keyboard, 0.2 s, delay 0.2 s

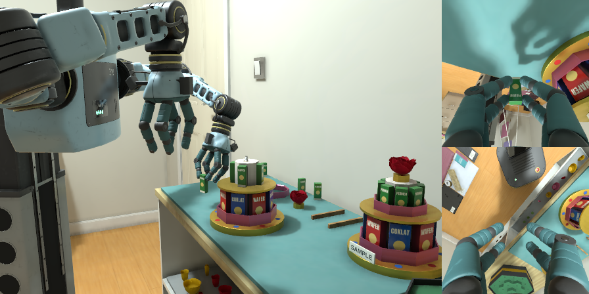R -99 121 712, 0 100 0, 46 0 89, 35, tips 19 -26 131, 19 25 131, -19 26 131, -19 -26 131. L -43 293 1125, -28 92 -29, 72 0 -69, 11, tips 18 15 130, 19 -12 130, -19 -17 131, -19 18 131. Base. Camera 398, 0 18 98, 100 2 0

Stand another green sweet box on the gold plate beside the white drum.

L> d14 r21 s13 q13 z5 ring 0 -2 -1
